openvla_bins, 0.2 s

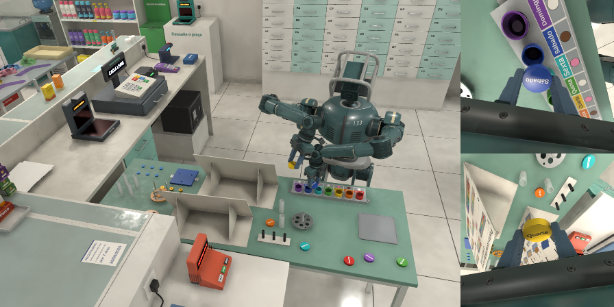R 286 44 1603, -29 84 45, 39 54 -75, 43. L 436 158 1860, 6 80 59, 83 -37 42, 43. Base. Camera 1335, -6 -80 -60

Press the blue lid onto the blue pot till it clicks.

128 128 128 128 128 128 70 116 132 139 129 124 126 70 128 128 128
